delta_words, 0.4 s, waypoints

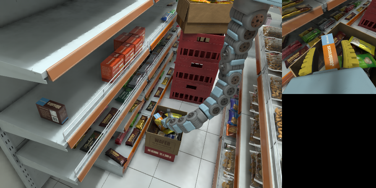R 198 1099 1066, -33 53 78, 85 -19 49, 67. Base. Camera 1411, 3 63 77, 100 -4 0

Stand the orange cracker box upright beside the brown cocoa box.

R left 4 down 49 away 20 tipnear 1 tipright 1 close 1
